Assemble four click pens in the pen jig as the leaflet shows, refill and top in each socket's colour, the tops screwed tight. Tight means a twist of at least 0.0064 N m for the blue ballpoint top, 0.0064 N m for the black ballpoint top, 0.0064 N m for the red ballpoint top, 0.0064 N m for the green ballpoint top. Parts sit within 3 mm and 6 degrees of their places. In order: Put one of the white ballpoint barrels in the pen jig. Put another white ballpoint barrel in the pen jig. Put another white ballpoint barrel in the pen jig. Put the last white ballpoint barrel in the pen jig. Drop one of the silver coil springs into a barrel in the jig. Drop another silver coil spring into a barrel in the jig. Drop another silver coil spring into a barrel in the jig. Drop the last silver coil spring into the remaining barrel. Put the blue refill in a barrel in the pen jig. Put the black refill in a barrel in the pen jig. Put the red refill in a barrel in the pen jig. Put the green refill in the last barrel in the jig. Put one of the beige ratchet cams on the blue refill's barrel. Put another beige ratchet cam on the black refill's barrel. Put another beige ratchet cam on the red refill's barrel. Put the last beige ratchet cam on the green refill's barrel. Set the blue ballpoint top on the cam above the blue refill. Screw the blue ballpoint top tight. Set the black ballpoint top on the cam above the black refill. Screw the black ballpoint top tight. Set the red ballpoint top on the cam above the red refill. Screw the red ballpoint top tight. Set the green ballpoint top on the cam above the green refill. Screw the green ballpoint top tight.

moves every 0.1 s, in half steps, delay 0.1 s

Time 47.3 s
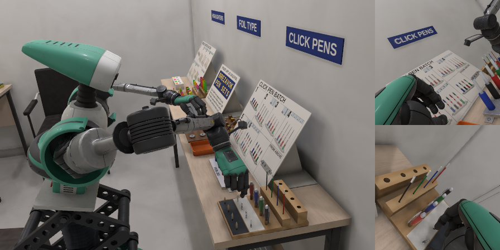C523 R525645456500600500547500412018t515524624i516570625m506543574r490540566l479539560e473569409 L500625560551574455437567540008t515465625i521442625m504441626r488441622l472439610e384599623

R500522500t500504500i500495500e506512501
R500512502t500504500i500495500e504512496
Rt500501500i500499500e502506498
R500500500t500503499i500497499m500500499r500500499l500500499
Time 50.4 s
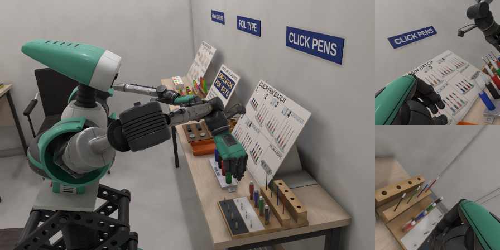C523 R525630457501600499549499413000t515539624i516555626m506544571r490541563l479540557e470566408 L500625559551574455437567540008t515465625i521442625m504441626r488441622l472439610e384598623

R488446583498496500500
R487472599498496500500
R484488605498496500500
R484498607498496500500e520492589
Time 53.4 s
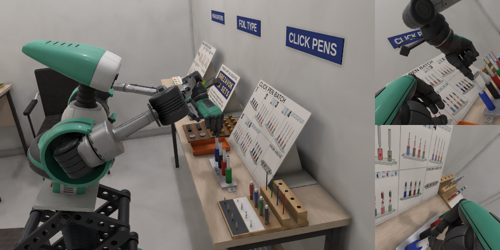C523 R514627523503600496556495417000t515539624i516555626m506544571r490541563l479540557e479574463 L500625560551574455437567540008t515465625i521442625m504441626r488441622l472439610e384599623

R498500500t500502500
R498502500t500501500i500499500
Rt500499500i500501500
Ri500502500
Rt500498500i500502500
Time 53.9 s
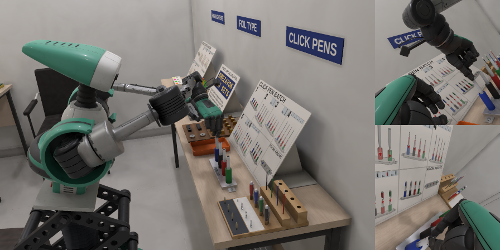C523 R514627523503600496556495417000t515538625i516556626m506544571r490541563l479540557e479574463 L500625560551574455437567540008t515465625i521442625m504441626r488441622l472439610e384599623

R500496498t500497500i499503500
R500482496t500494500i499506500m500500501
R501468488t500489500i499510500m500500502r500500502l500500501
R507466460t500485500i499514500m500500502l500500502e496464465
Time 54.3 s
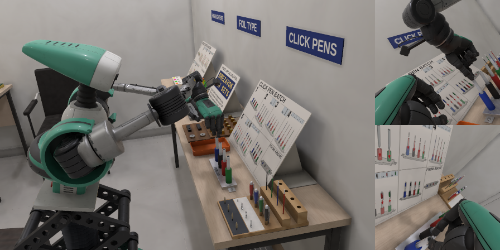C523 R514626523503600496556495417001t515535624i516559626m506544571r490541563l479540557e479574463 L500625560551574455437567540008t515465625i521442625m504441626r488441622l472439610e384599623

R510474431502502502500t501485500i500515500m500500502l500499502e493446439
R515486407502504502500t500490500r500499501e487438420
R516494397502506502500t500495500r500499501e486448414
R516498395l501500501e484458416
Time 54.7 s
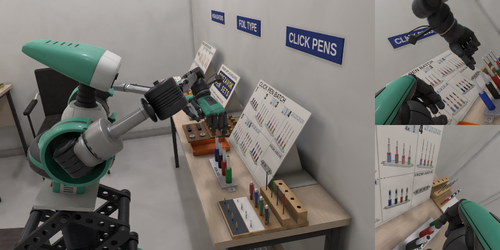C523 R516621511502600497555496417026t515519625i515575626m506544574r490541565l478539559e478565452 L500625560551574455437567540008t515465625i521442625m504441626r488441622l472439610e384598623

R516498395502504500500e480466413
R516500395502504502500e482480413
R516498393502506502500e484494412
R516498395e484502414
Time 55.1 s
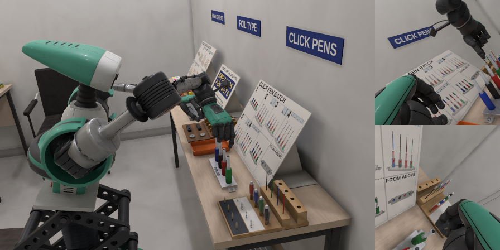C523 R520621490501600498553498415028t515517625i515577626m506544574r490540566l479539560e474558434 L500626560551574455437567540008t515465625i521442625m504441626r488441622l472439610e384599623

R516500395500504500500e480506415
R516500395500506500500e475508419
R514502395502506502500e475518419
R514508397502506502500e477528421
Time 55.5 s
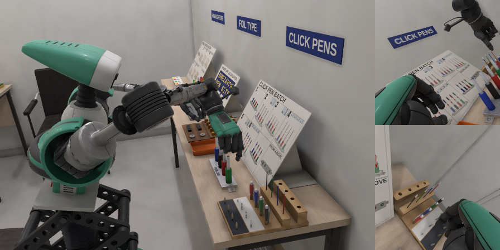C523 R523621468501600499550499413028t515517625i515577626m506544574r490540566l479539560e470559417 L500625560551574455437567540008t515465625i521442625m504441626r488441622l472439610e384599623

R515520401
R511542423500504500500
R508560451
R503560476
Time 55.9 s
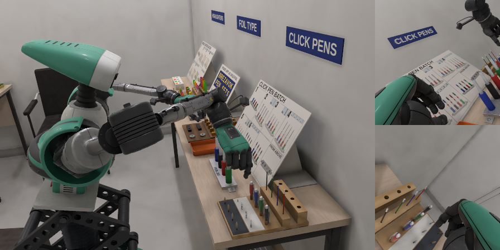C523 R526625449500600501547501412028t515517625i515577626m506544574r490540566l479539560e466565402 L500625559551574455437567540008t515465625i521442625m504441626r488441622l472439610e384598623

R501544492
R500524500
hold
hold
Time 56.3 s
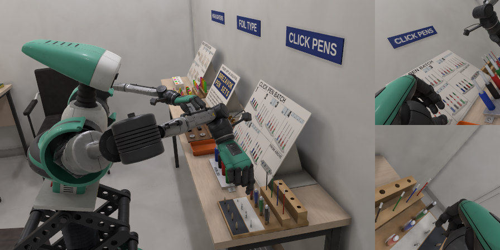C523 R527634446500600500547500411028t515517625i515577626m506544574r490540566l479539560e467569400 L500625560551574455437567540008t515465625i521442625m504441626r488441622l472439610e384598623

hold
R500510500t500506500i500494500e502498504
R500524500t500504499i500495499m500500499r500500499l500500499e504500504
R500538500t500503500i500497500m500500501r500501500l500499500
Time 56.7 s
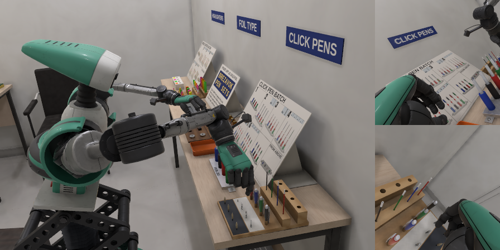C523 R527636446500600500547500411024t515519625i515574626m506544574r490540566l479539560e467569400 L500625560551574455437567540008t515465625i521442625m504441626r488441622l472439610e384598623

R500542500t500502499i500497499l500499500
R500538500t500502500i500496500m500500499r500500499l500500499
R498528500t500499500i500499500m499500500r500500501l500501500
R500514500t500501500i500498500m500500499r500500499l500501499
